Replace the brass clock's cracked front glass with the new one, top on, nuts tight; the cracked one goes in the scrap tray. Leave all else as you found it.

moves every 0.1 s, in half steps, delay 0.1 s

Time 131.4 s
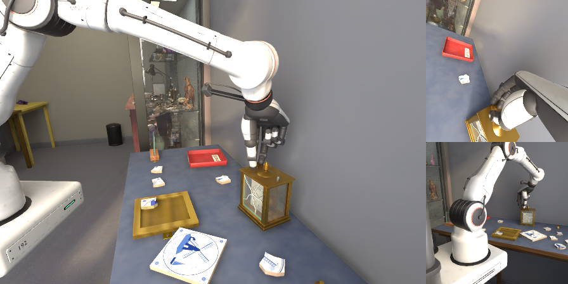C517 R531559399501600499542500591014t522549677i533584677m508584677r486560580l469560572e421469368

R499498498501468504500
R497498499501480504500
R497498499501492502500
hold
hold
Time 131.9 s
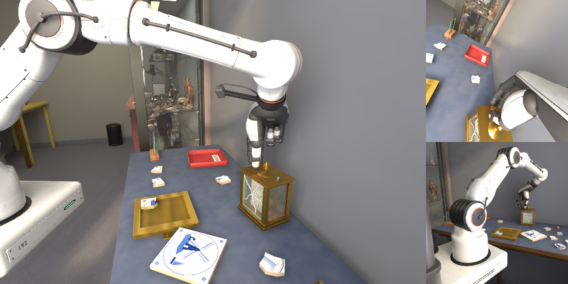C517 R531559399500600500516500599014t522549677i533584677m508584677r486560579l469560572e429477367

R497496499500502500500t499506498i500497499m500498499r500501500
R497496499500504500500t500501500i500499500m500499500r500501500
R497496499500514500500t500499500i500501500m500501500r500499500
R497496499500526500500t500498500i500502500m500501500r500499500
R497494499500542500500t500498500i500503500m500502500
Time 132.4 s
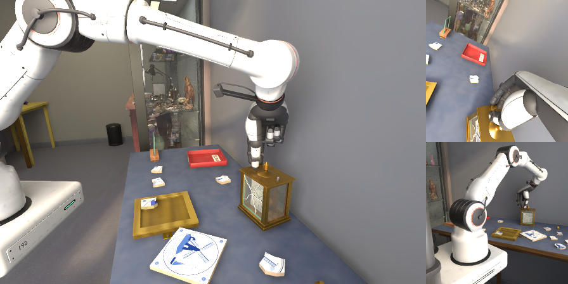C517 R531559399499600500527501596017t521547677i534585678m508585678r486560580l469560572e426474367

R497496499499552498500t500498500i500503500m500503500
R497498499499560498500t500497500
R496498499499566498500t500497500i500502500m500503500r500500505l501497504
R496496501499564498500r500499505l500498504
R496496501499560496500i500502500r500498510l501497508
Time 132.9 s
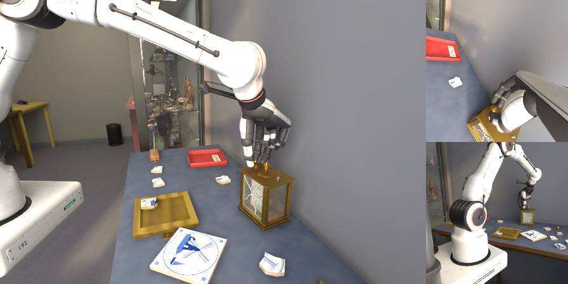C517 R530559399498600501570501571024t521544677i534588678m508589678r486559582l469558575e415464369

R497498499497554497500m501501500l501499504
R498498501497546499500r500499506l501500502
R498498501497542499500l500500502
R498498501497542499500r499500503
R498496501497540499500
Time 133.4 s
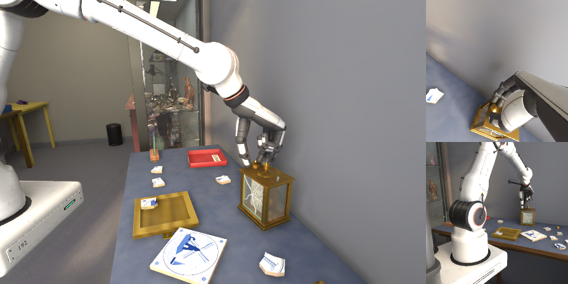C517 R530559400499600501596501527025t521543677i534590678m509590678r486557592l469556581e405458373

R498496501497538499500r500500502l501500503
R496498501497538499500
R497498499497542499500
R500498500497542499500l500499501
R500500500497538499500
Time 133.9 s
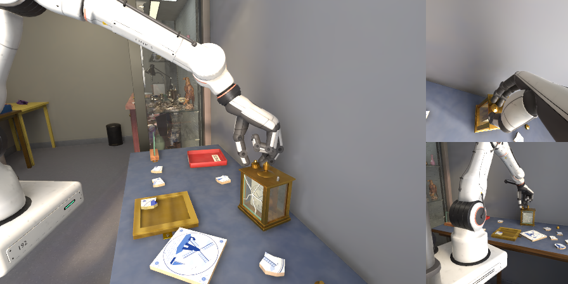C517 R530559400499600501600501493025t521543677i534590678m509590678r486557594l470556584e403457376

R499498498497530499500
R499498498497518499500
hold
hold
hold
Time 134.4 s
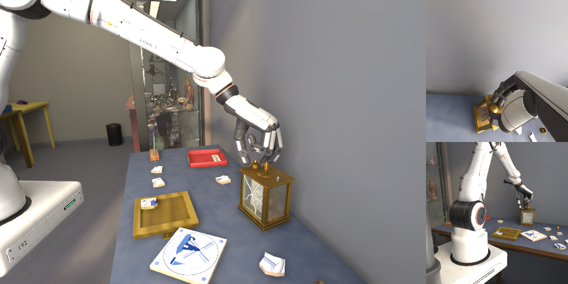C517 R530559400500600500597500475025t521543677i534590678m509590678r486557594l469555585e403458379

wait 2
R497498499500498500500t500505500i500497500m500495500
hold
Rt500505500i500497500m500495500
R497498499500498500500t501500500i500496500m500495500
Rt500499500m499500500
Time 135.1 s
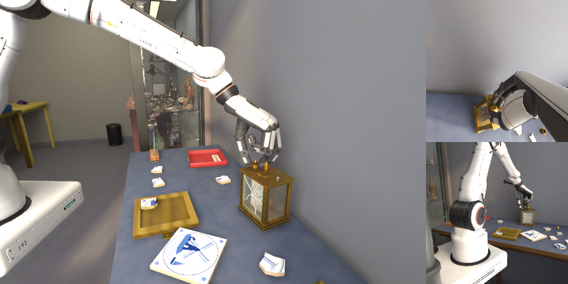C517 R530559400500600500597500475018t521547677i534587678m509586678r486557594l469555585e403458379

R497498499500496500500i500496501
R497498499500486500500i500496500m500501499
R497498497500474500500t500502500i500500499m500499500
R497498497500466500500t500506499i499499499m500497499r500500499l501500499
R497498497503462501500t501509498i499497499m500495499r500500496l501501496
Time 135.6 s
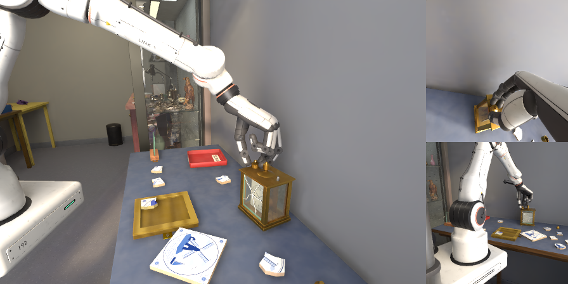C517 R530559400500600499599500490017t522547677i534584678m509586678r486557594l469555585e403457377

R497498497503460501500t501510497i499495499m500495498
R499496496502462499500r500500496l501501496
R499496498502462499500t499509497i499494498m500494498r500500496l501501496
R499498498502460499500r500500496
R499498498502458499500r500501496l500501497
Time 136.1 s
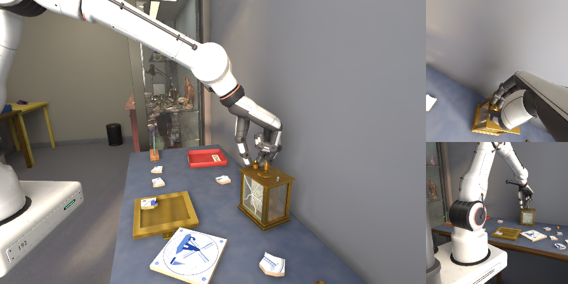C517 R530559400499600499597501523014t523549676i534584678m509584678r486557589l470556579e404457374

R497496499504456499500m500495498r499501496l500501497
R499496498504454501500
R499496498503448501500r499501496l500501497
R499496498503444501500
R499496498503438501500r500501497l500501498
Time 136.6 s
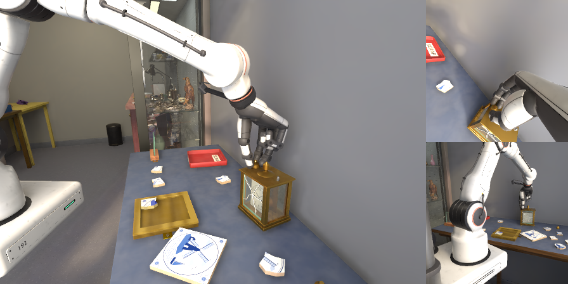C517 R530559400500600499575501566014t522549676i534583678m509584678r486558582l469558574e413463370

R499496498503436501500r500502498l500501498
R499496498503440501500
R499498498503446501500
R499498498503456501500
R497496499503466501500
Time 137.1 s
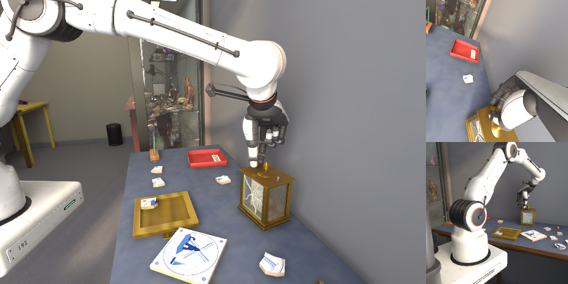C517 R531559399500600499533501594014t522548676i534583678m509583678r486560580l469560572e424472368

R497496499501480502500r500501499
hold
Rt499507498i500497499m500497498
Rm500497499
Rt499506499r499500500l500500501
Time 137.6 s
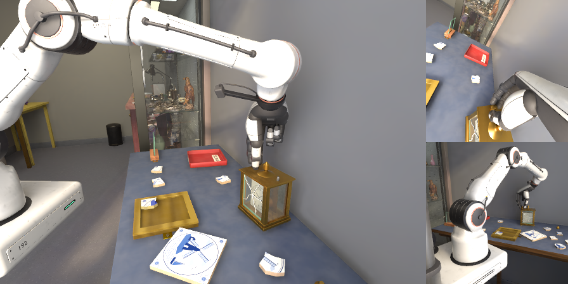C517 R531559399500600499517501599014t522548676i534583678m509584678r486561579l469560572e428477367

Rt500503500i499499500m500499500r499500500
R497496499500502500500t501500500i499500500m500499500r501500500l501500500
R497496499500510500500t500499500i500501500m500501500r501500500l500500499
R497496499502522499500t500498499i500502499m500502499
R497496499502536499500t500498499i500503499m500502499
